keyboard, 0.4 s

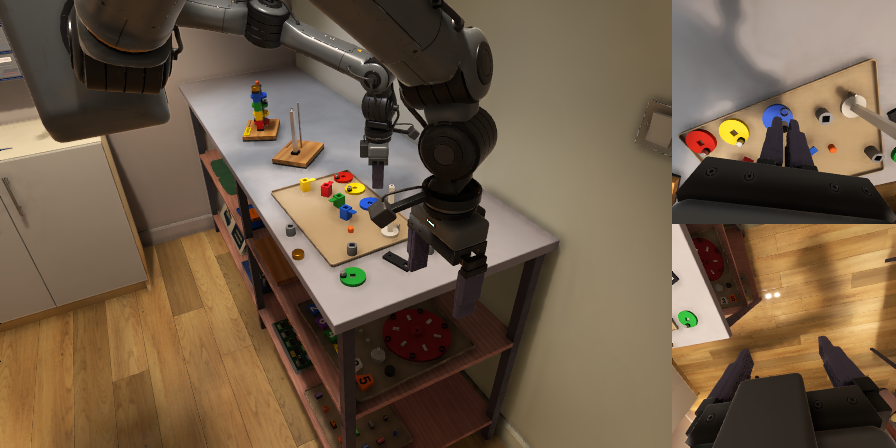R 128 427 474, 0 100 0, 43 0 -90, 94. L 92 605 1069, 1 100 0, -7 0 -100, 10. Base. Camera 686, -2 57 82, 100 3 0

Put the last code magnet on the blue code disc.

L> a3 f30 k1 l8 x10
